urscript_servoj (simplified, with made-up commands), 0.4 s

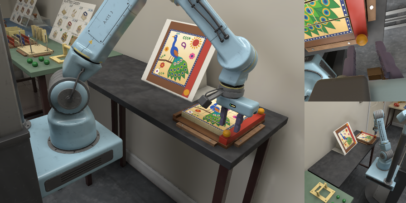R joints 25 30 -37 108 8 58 -91, 343 -375 75, 0 0 -100, 1 -100 0, 35. Torso joints 424. Base. Camera -249 -681 443, 63 64 -45, 73 -68 4
servoj([0.4427, 0.5254, -0.6537, 1.8932, 0.1469, 1.0037, -1.5844])
rq_move(132)
set_torso([0.424])
set_base([0.000, 0.000, 0.0000])

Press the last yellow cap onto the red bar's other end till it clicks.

servoj([0.3888, 0.3980, -0.7013, 1.8666, -0.0100, 1.1560, -1.5468])
rq_move(0)
